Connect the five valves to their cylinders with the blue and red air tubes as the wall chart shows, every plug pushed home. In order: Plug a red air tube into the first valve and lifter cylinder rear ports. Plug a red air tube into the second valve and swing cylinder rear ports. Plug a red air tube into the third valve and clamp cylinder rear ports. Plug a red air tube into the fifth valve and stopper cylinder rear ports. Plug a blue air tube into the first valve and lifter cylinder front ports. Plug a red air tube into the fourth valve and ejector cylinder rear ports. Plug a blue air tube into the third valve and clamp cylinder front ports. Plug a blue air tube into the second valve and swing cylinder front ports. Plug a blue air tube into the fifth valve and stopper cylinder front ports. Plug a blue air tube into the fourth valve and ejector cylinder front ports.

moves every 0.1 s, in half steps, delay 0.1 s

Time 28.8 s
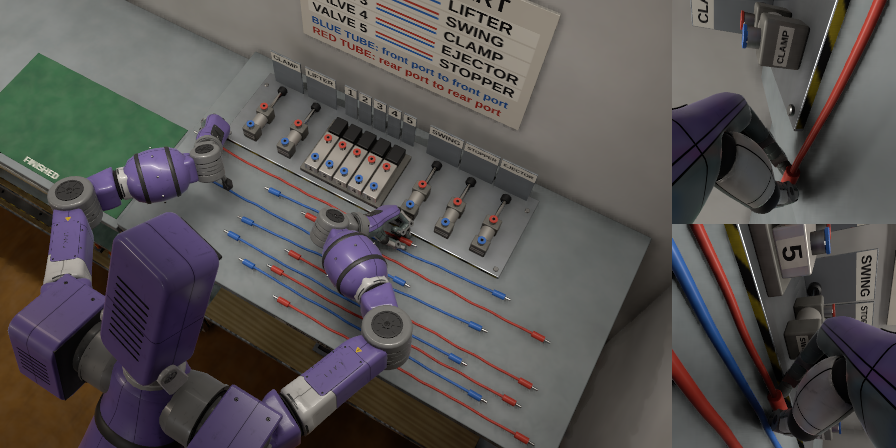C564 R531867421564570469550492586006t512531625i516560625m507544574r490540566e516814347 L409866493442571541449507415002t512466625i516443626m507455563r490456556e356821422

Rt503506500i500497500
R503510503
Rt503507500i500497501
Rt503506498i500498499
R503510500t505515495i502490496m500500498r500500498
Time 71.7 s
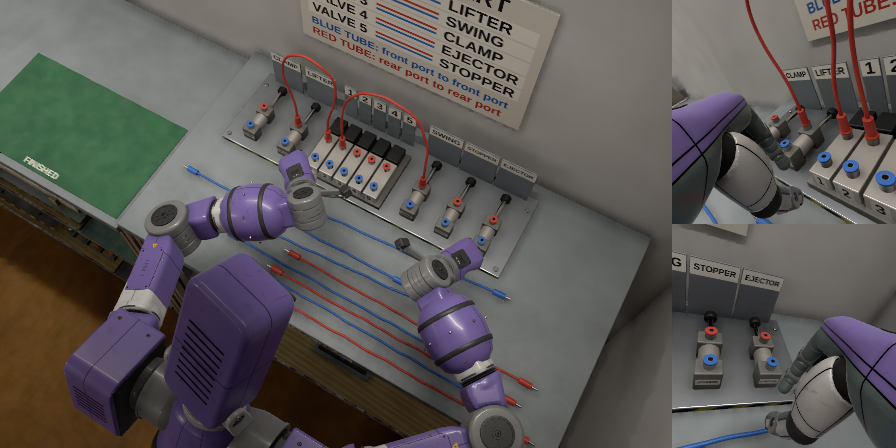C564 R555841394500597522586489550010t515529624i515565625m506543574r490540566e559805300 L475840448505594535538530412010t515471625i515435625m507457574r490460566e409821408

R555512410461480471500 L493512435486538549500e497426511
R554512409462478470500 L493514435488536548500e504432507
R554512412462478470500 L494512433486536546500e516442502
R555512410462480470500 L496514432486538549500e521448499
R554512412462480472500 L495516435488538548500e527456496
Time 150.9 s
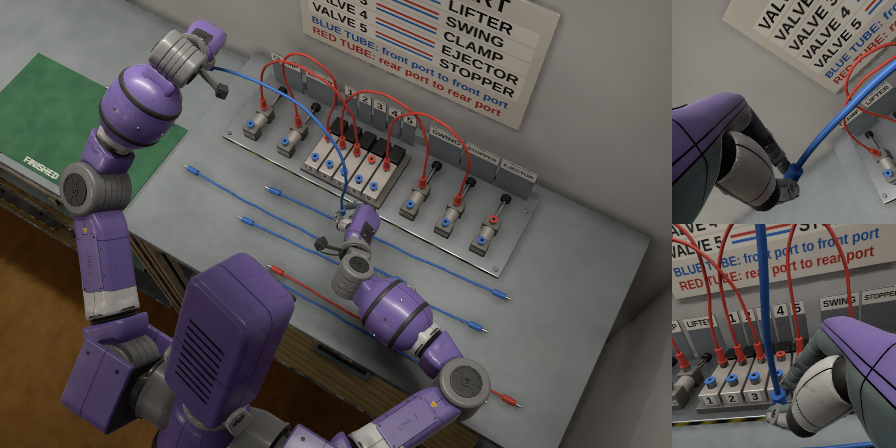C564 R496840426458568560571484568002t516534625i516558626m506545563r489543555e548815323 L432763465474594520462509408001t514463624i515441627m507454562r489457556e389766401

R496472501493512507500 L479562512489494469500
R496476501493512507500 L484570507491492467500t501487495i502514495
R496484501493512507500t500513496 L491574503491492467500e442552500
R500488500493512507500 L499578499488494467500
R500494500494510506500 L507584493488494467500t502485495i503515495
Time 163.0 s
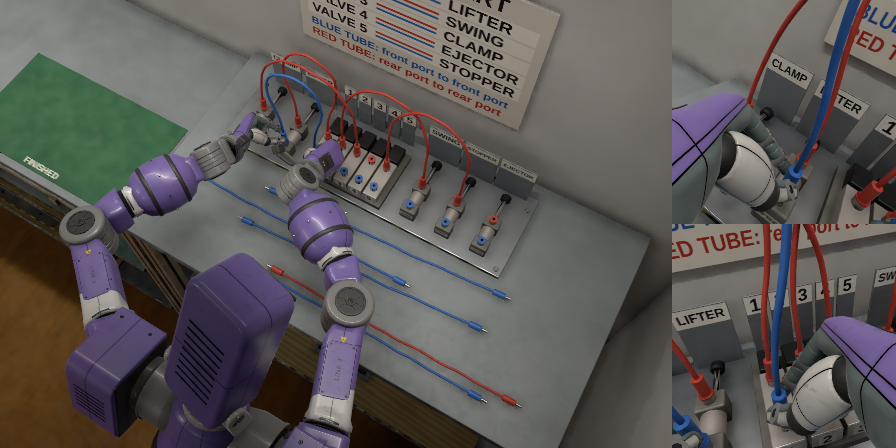C564 R480847469470577557587498549001t516535625i516558626m506545563r489543555e498811359 L459847480577561517524496403001t512464624i516442626m507454562r489457556e368817402

hold
hold
hold
Lt503484494i503516494
R500504500t501517494i503484494 L501504501t504478491i504522491m500501501
R499510501i503483494 L501508501t504475490i504524490
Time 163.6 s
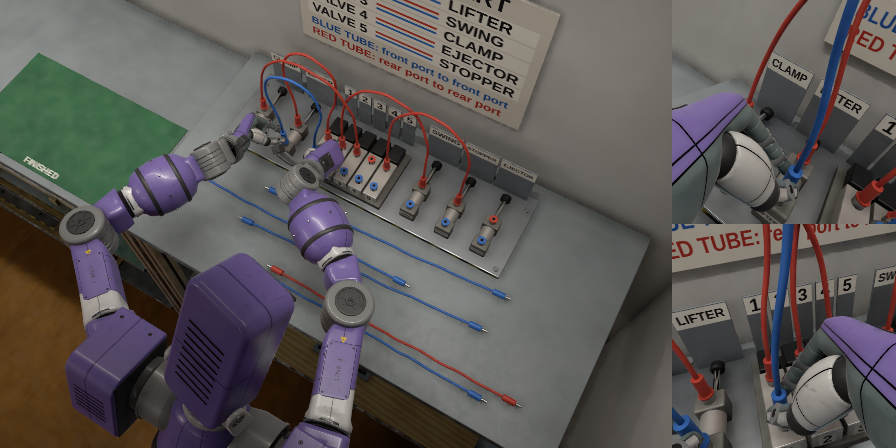C564 R480847469470577557587498549001t516535625i516558626m506545563r489543555e498811359 L459847480577562516524496403001t513464624i516442626m507454562r489457556e368817402

R499516501t501519493i503481492 L501516501t503481493i503519493
R499522501t501522491i503478490 L501522501t503478491i502523490e504502501
R499526501t502525490i504474488 L500526503t504475489i502526488
R500526500t502528488i505472487 L500524503t504472487i502529486
R501526501t502530486i503469484 L501526501t504469486i502532484
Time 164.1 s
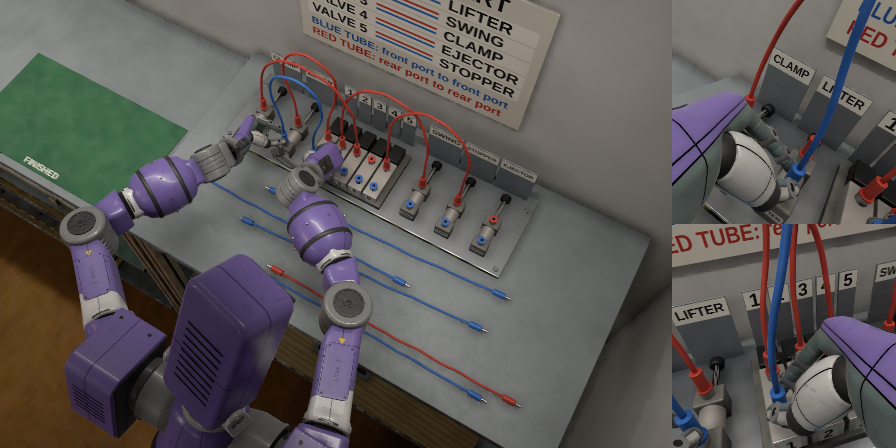C564 R479850469470576557587498549000t517536624i518558626m506545563r489543555e497812358 L459849480578561517524496403000t515463624i519442627m507455563r489457556e368817402

Rt503533484i505466481 Lt504467483i505535481
R500512500 L503510500
R501500501 L503500503
R501494501 L503492503
R501494501
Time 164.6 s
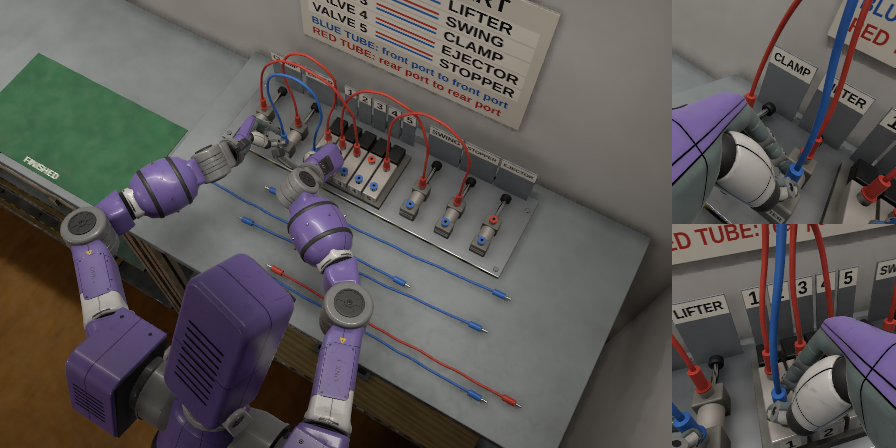C564 R479850469470577557587498549000t516536624i516558626m506545563r489543555e497813358 L459850480577561517524496403000t513463624i516442626m507455563r489457556e368818402

Rt503531486i506468484
Rt503528488i505471486
Rt504529487i506470485 L500496500
Rt502517494i503483493 Lt503481493i503520492
Rt500502500i500498500 Lt500498500i500502500
Rt500499500i500501500 Lt500501500i500499500
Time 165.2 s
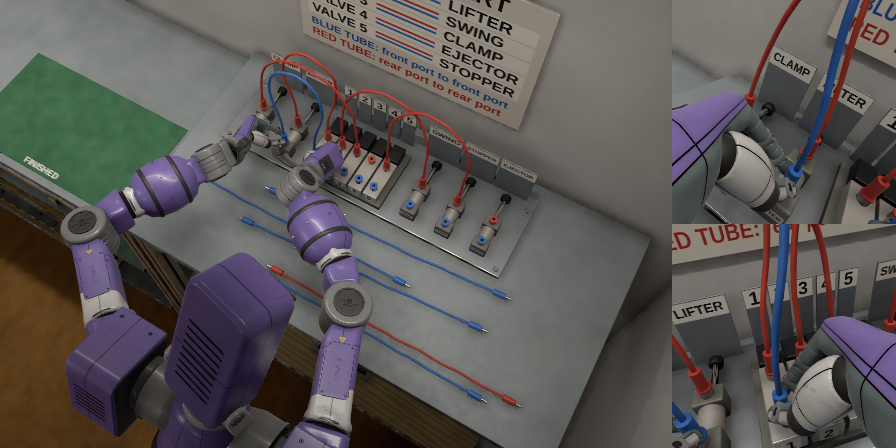C564 R479850469470577556587498549000t515536624i516557626m506545563r489543555e497812358 L459850480577562516524496403000t512463624i516442626m507455563r489457556e368817402

Ri500502500 Lt500501500i500499500
Rt501499499i500502499 Lt501501499i500499499
Rt501499499i500502499 Lt501502499i500498499
Rt501494499i499506499m500500502r500498503 Lt503507500i500493499m500501503r500501503
Ri499505500m500499507r501497506 Li500494499m500500504r500501505
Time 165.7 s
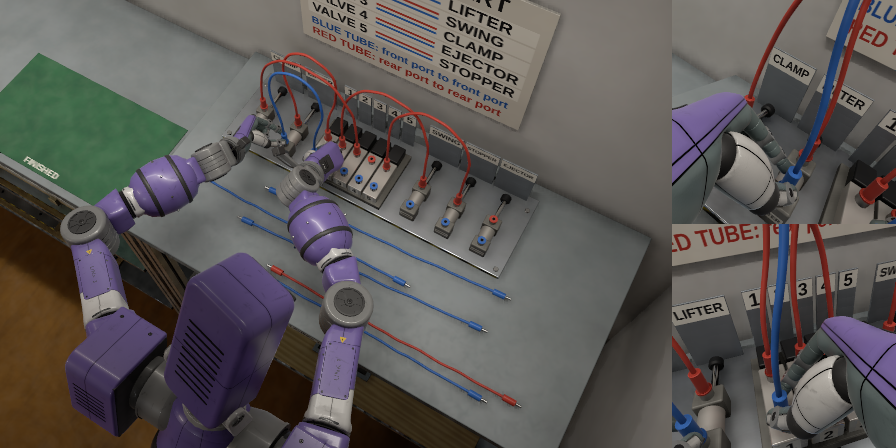C564 R480849469470577557587498549005t515532624i516560626m506545563r489544555e497812359 L459849480577561516524496403003t512466624i515439626m507455563r489457556e368817402

Rt500497500m500500506r501498507 Lt502504501i499497500m500502506r501501505
Rm500500503r501498506 Lm499500506r501501506
R502496493m500498504r500500505 L496498499i500501500r500501505
R510488479m500499504 L489494497m499499504r500501504
R519476459i500499500m500499504e572492480 L477488494t501500500m500500502
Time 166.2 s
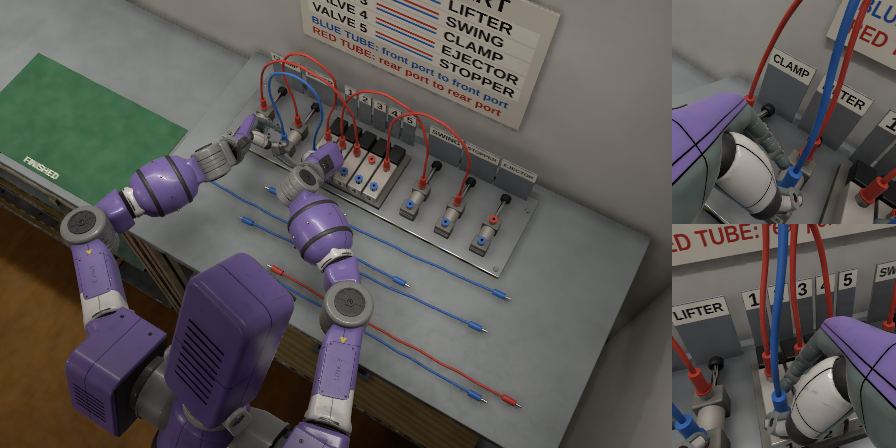C564 R480849469470577557587498549011t515528624i515566626m506544569r490540564e498812358 L459849480577562516524496403011t514472625i515434626m506457570r490459563e368817402

R524462441r500500501e591484470 L466480491m500500502r500500501
R532456421m500501502e603484459 L455472488m500500502r500500501
R548462403e613486447 L448466486500500503500
R564474391492496494500e611482437 L452464474501504513500
R573492391480492483500e593474438 L473472454504512527500
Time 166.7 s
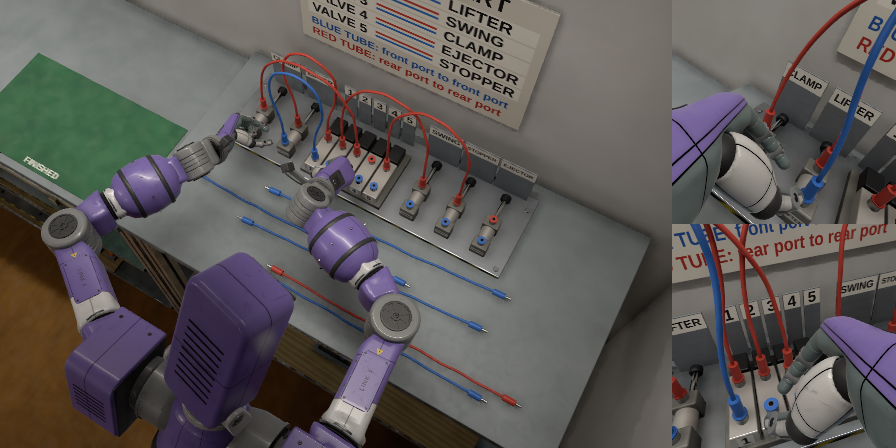C564 R487840452470576557588498548011t515528624i515565626m506543573r490540566e522809350 L449843478577562517524496403011t515472625i515435625m506457574r490460566e360813398

R577498395474490476500e577470439 L491482439505516540500
R582506395468488473500e570470435 L504492429506518547500
R581506397468486473500e562470435 L514498428506518547500
R580508398468488473500e555470433 L518502430508518545500
R581508397468488473500e551472429 L522508428506518547500
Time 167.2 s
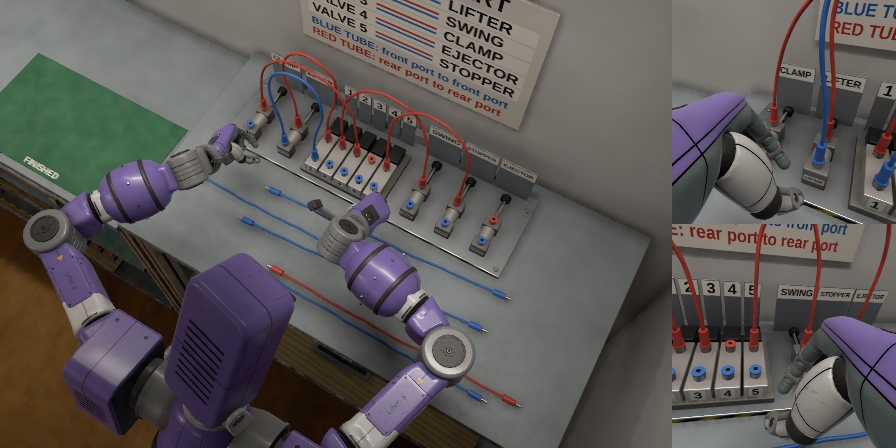C564 R507840424483591538582492557011t515528624i515565626m506543574r490540566e542802332 L446840463554583513511507401011t515472625i515435625m506457574r490460566e355808396

R582506395469488471500e548474423 L525506425506518547500
R581510394468488473500e542478423 L525508425508518548500
R581508394467488471500e537482423 L524508427508518548500
R581506397469488471500e533484419 L525508428506518547500
R581510397469488471500e527484418 L524508427506518547500
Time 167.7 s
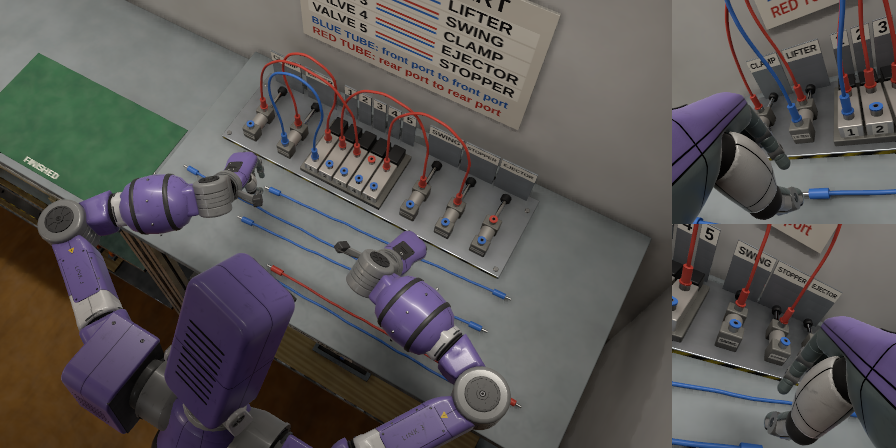C564 R529842396504599512573489567011t515528624i515565626m506543574r490540566e554797313 L449842444518597513491515402011t515472625i515435625m506457574r490460566e363806401

R581510397468488473500 L525510425506518547500
R580510395468488473500 L524510427506518547500
R578510397469490471500 L524510427506518547500e586486526
R578510397471490473500 L525510425506518547500e592472523
R580510398471490473500 L522512425506518547500e602460516
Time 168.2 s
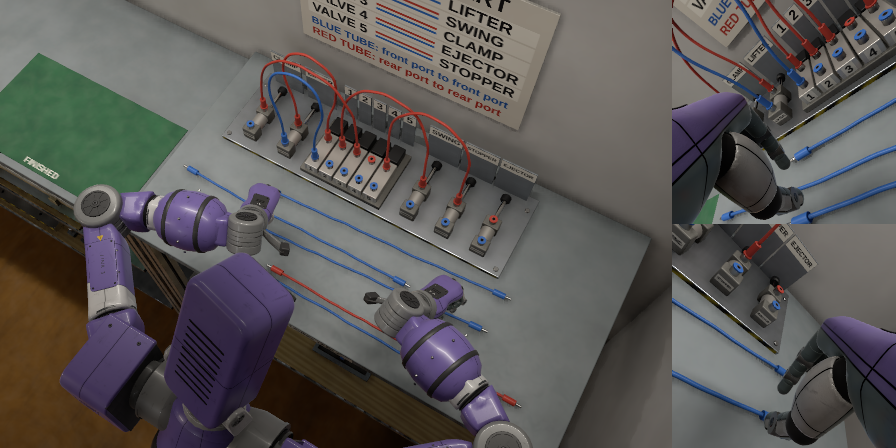C564 R550844368529595487563491577011t515528624i515565626m506543574r490540566e560795290 L454844425481596520469513406011t515472625i515435625m506457574r490460566e381804408

R578510397471488473500 L522516425506518547500e610450508
R577514398471488473500 L521524430508516545500e617442498
R577518398472490474500 L520534434506516544500e622446488
R572530405476492478500 L516542445505512537500e608458482
R555544427 L511544465501506518500e571478484
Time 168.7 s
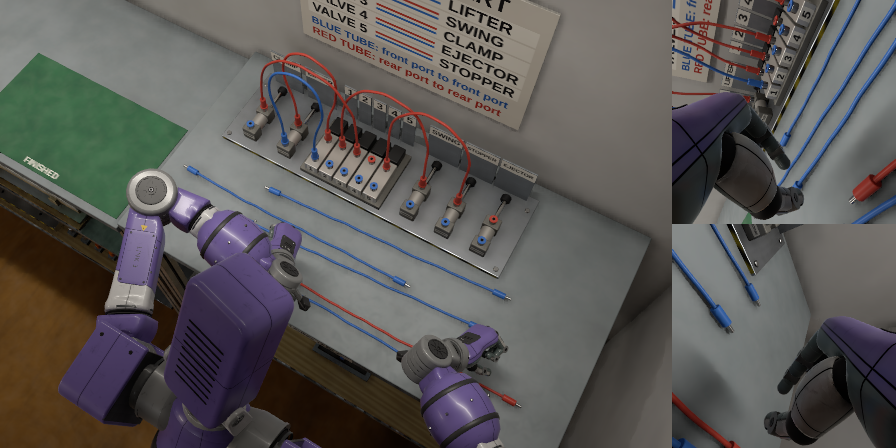C564 R571847340553579469553498585011t515528624i515565626m506543574r490540566e558799264 L458849407448579532451503413011t515472625i515435625m506457574r490460566e410791409

R538552453496500496500 L503540483e541492488
R519548476499500499500 L500534494e521498493
R504534493 L500522500e509498497
R500520500 L500510500e506500497
hold
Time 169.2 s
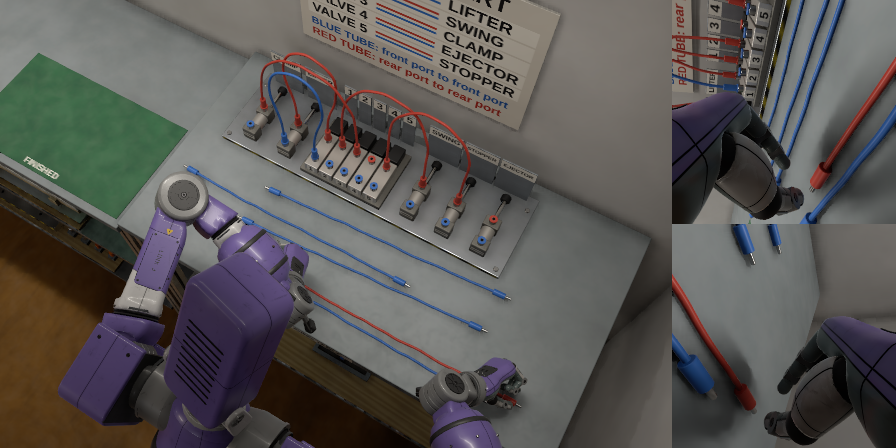C564 R580858329557574465551500586011t515528624i515565626m506543574r490540566e555803252 L459858402443574534449500414011t515472625i515435625m506457574r490460566e421788406

hold
L500502500500500500500
R497508500500500497500 L501508501503500500500e509498497
R496528501503500492500 L504522501510502502500e528498492
R494544500506500489500 L504532501513502502500e544500485
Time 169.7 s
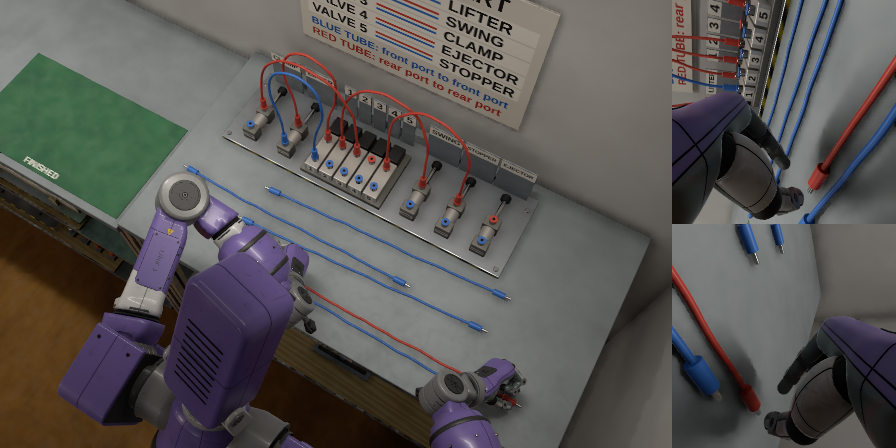C564 R580859329558574466551500586011t515528624i515565626m506543574r490540566e555803253 L459859402443574535449501414011t515472625i515435625m506457574r490460566e422788406

R497546500506500489500 L504530501511502500500e541502485
R497536500 L503522503508500500500e527502491
L503514506
R499510499500500500500 L506510509500500500500
Rt505499501 L506516506
